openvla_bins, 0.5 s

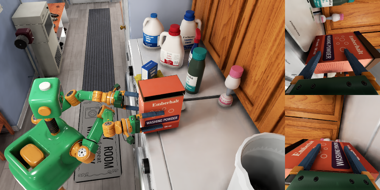R 80 109 962, 97 -15 18, -1 72 70, 80. L 3 38 1039, 98 13 -15, -1 -72 -70, 80. Camera 2240, -1 -71 -70

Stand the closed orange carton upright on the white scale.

125 120 120 128 128 128 254 125 121 120 128 128 128 255
